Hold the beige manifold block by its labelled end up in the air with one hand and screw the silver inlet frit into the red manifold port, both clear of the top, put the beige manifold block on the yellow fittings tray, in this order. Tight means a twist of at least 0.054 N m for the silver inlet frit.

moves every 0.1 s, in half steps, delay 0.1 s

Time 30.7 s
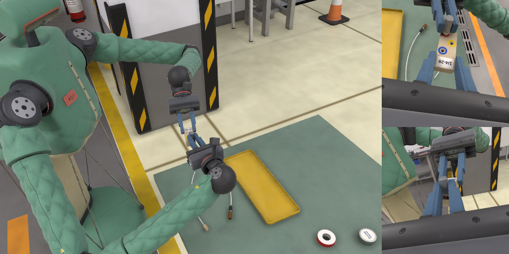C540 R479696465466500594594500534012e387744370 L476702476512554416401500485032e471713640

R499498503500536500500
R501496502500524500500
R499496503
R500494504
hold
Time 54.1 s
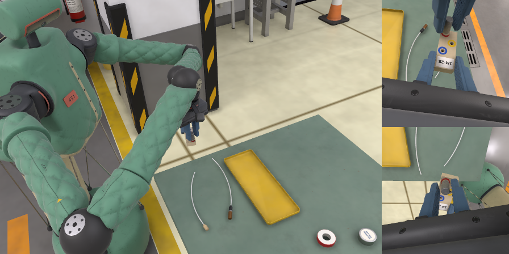C540 R479697464500600500427500432021e417671359 L476702476513553416401500485032e472713640

R498498501500388500500
R499498503500386500500
R499496503500386500500e504506503
R498496501500386500500
R498496501500384500500
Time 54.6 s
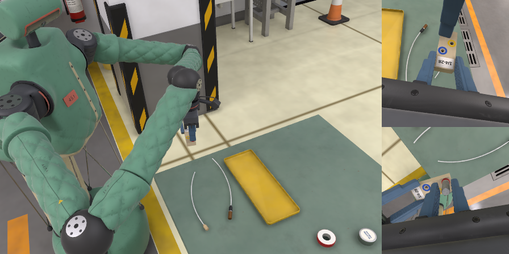C540 R479697464500600500518500402021e418672359 L476702476513553416401500485032e472713640

R496500502500386500500
R499496503499388498500
R498498501502384499500
R498498501500386500500
R498498501500384500500e503504501
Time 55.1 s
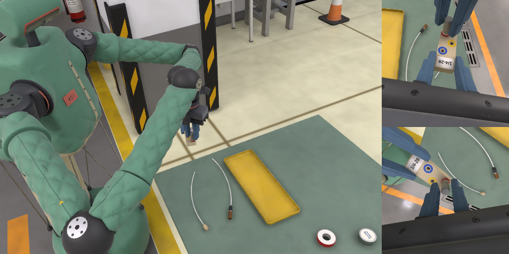C540 R479697464500600500597500474021e418674359 L476702476513553416401500485032e471713640

R497494504500388500500
R498496501500388500500
R499496503500386500500
R498498501500386500500
R498496501500386500500
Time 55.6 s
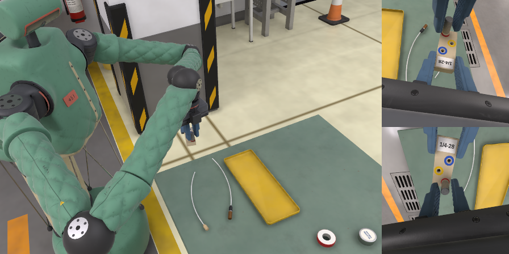C540 R479697464500600500573500568021e418675360 L476702476513553416401500485032e472713640

R498498501500386500500
R497498504500384500500e503504501
R496498502500388500500
R498496501500386500500
R498496501500386500500
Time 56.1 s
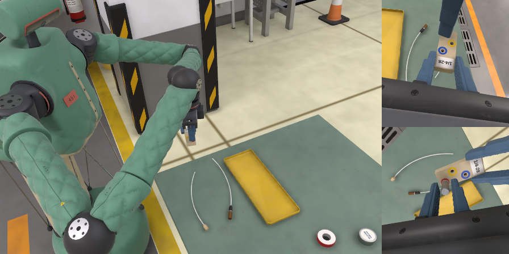C540 R479697464500600500480500598021e418675360 L476702476513553416401500485032e472713640

R499496503500388500500
R498498501500394500500
R498498501500430500500
hold
hold
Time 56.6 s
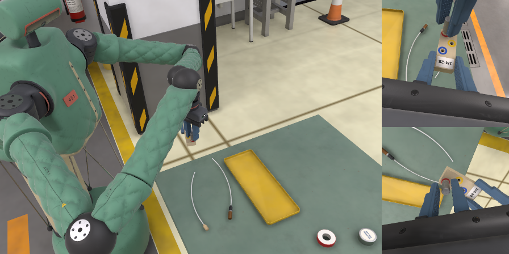C540 R479697464499600500421500561021e418677360 L476702476513553416401500485032e472713640

R497496504499500498479
hold
hold
R498498501
R498498501500508500500
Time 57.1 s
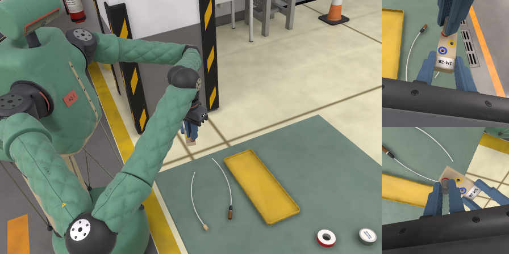C540 R479697464500600500421500561012e418677360 L476702476513553416401500485032e472713640

R498498501500546500500e503498501
R498498501500586500500
R498498501500608500500
R498496501500612500500
R498498501500616500500
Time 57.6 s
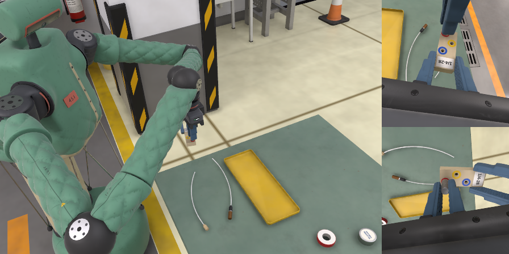C540 R479697464500600500470500595012e418676360 L476702476513554417401500485032e472713640

R498498501500614500500
R499498503500614500500e504496503
R497498504500614500500
R497496504500612500500
R496498502500614500500
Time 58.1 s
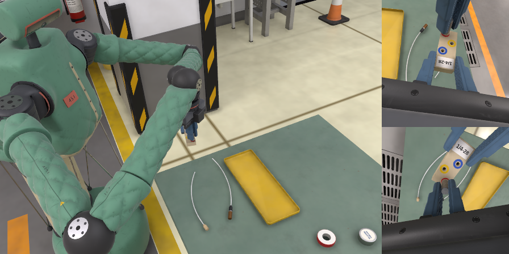C540 R479697464500600500566500575012e418674359 L476702476513554417401500485032e472713640

R498498501500614500500
R498498501500616500500
R499498503500614500500e504498503
R497498504500614500500
R497498504500612500500
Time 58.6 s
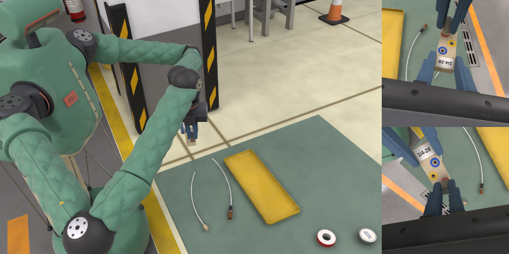C540 R479697464500600500597500474012e418673359 L476702476513554417401500485032e472713640

R497498504500614500500
R499498503500614500500
R498498501500612500500e504498503
R498498501500616500500
R498498501500614500500
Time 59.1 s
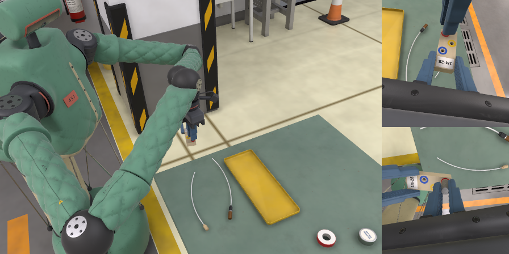C540 R479697464500600500529500404012e417673359 L476702476513554417401500485032e472714640

R499496503500614500500
R499498503500614500500e504498503
R499498503500616500500
R498498501500614500500
R498498501500614500500
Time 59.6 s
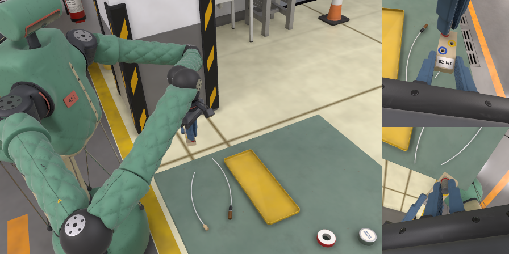C540 R479697464500600500442500419012e417671359 L476702476513554417401500485032e472713640

R498498501500616500500
R499498503500616500500e504496503
R499498503500604500500
R498498501500568500500
R498498501500528500500
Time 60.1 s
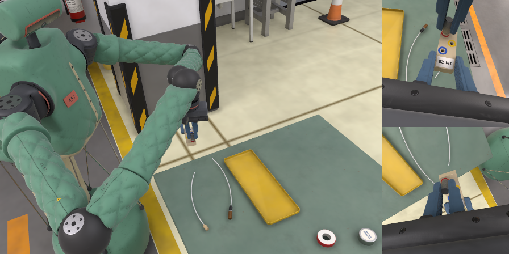C540 R479697464500600500400500502012e417670358 L476702476513554417401500485032e472713640

hold
hold
R499498503500500500510
hold
hold
R496496502
